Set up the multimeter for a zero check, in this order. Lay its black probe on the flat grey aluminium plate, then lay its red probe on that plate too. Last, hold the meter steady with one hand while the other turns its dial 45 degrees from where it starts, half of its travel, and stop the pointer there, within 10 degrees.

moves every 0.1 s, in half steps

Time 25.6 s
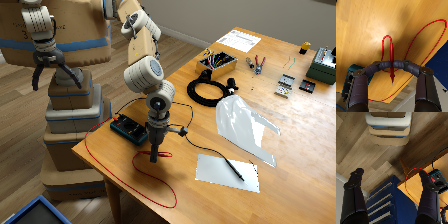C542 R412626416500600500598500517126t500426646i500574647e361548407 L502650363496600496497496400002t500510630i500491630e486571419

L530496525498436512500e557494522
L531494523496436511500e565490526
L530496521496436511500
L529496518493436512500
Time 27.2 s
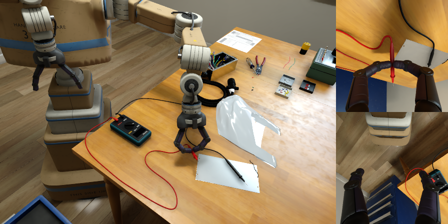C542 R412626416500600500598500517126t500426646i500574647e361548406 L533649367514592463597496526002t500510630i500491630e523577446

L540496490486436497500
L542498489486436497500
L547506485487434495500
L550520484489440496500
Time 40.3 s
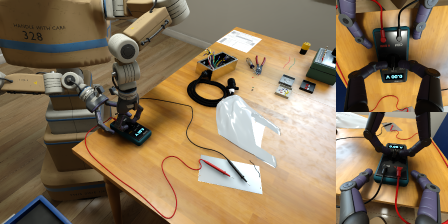C542 R466657405579544458453500412091t500445646i500554647e353626418 L476653397500600500560500580023t500522630i500482630e507556433

Rt500499500
hold
hold
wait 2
R480486512 L498476504
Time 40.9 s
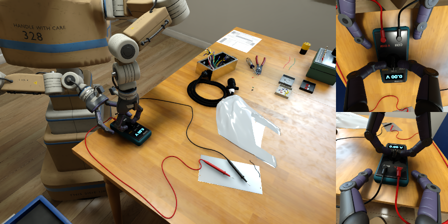C542 R466657405579544458453500412092t500445646i500554647e353626418 L476653397500600500560500580022t500520631i500481631e507556433

R459470521 L497450505
R440450531e458494477 L496422516
R435438535e459488471 L494412528
R438436535 L494414531
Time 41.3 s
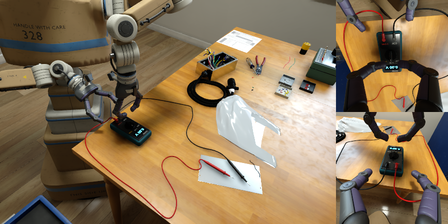C542 R455647411579544458453500412092t500445646i500554647e346625414 L476638401500600499560501580022t500520631i500481631e508548438

R448446529 L496430528
R470466518 L496458516
hold
hold
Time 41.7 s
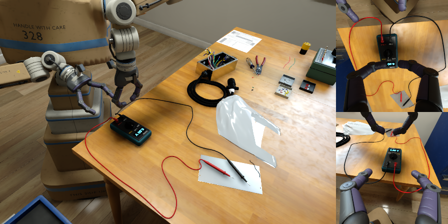C542 R450641414579544458453500412092t500445646i500554647e343624411 L476631404500600500560500580022t500520631i500481631e509544442

hold
hold
hold
hold
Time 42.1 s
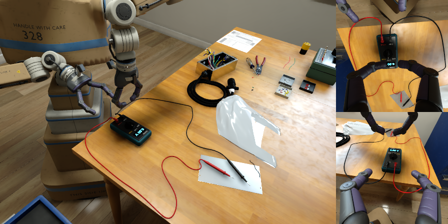C542 R450641414579544458453500412092t500445646i500554647e343624411 L476631404500600500560500580022t500520631i500481631e509544442

hold
hold
hold
hold
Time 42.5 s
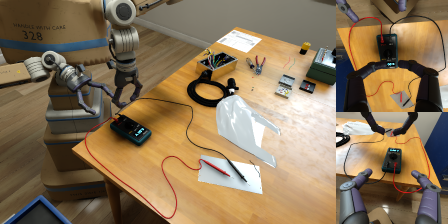C542 R450641414579544458453500412092t500445646i500554647e343624411 L476631404500600500560500580022t500520631i500481631e509544442

done
